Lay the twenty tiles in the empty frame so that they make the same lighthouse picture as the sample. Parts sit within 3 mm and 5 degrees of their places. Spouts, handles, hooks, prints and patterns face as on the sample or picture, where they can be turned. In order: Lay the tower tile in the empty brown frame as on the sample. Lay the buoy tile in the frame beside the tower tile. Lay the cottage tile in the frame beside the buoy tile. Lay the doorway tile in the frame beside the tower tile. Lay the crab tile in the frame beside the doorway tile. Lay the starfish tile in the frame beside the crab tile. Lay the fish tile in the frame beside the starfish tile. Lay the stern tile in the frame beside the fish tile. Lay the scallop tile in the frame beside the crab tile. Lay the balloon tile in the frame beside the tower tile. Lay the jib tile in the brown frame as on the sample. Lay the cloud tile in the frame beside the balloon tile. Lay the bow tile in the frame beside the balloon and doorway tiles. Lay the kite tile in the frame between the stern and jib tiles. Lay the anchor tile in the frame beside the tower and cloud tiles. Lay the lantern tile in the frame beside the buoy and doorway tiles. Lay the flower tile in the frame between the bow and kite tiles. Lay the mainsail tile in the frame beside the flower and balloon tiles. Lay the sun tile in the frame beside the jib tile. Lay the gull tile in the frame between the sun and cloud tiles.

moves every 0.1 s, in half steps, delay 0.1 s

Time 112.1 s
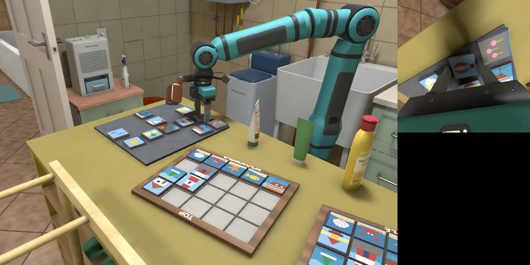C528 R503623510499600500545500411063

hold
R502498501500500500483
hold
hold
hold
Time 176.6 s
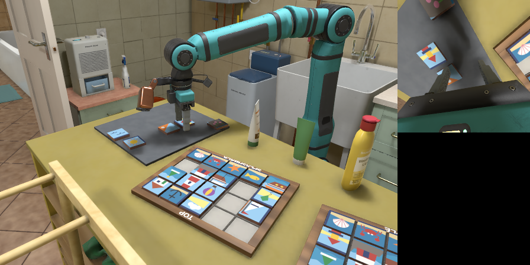C528 R486616486501600500544500410066

R503514590499468502500
R502510556502480501500
R503506528
R502502511502496501500
hold
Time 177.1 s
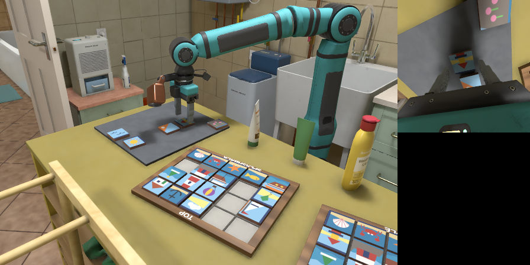C528 R486618500500600500560500420066

hold
hold
hold
hold
R504496499
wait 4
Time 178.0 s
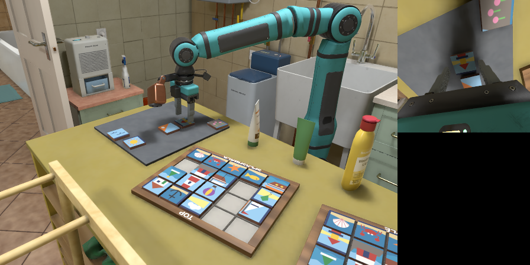C528 R487618501500600500560500420066

hold
R503508499
R503518499498498499500
R503526499
R501524498
R502518501
R502512501
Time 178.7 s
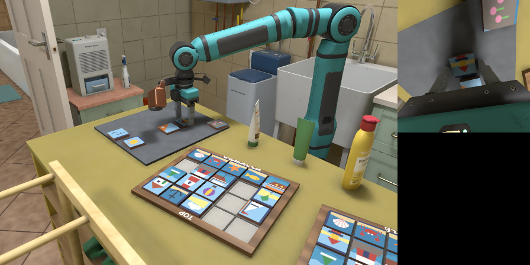C528 R486622501500600500561500421066

hold
hold
hold
R503498499500500500480
hold
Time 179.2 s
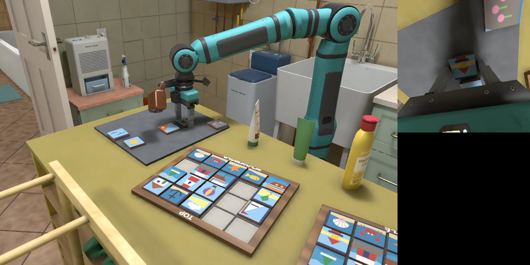C528 R487623501500600500561499421058

hold
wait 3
R502480501
R503462499
R504450489
R505448472500496500500
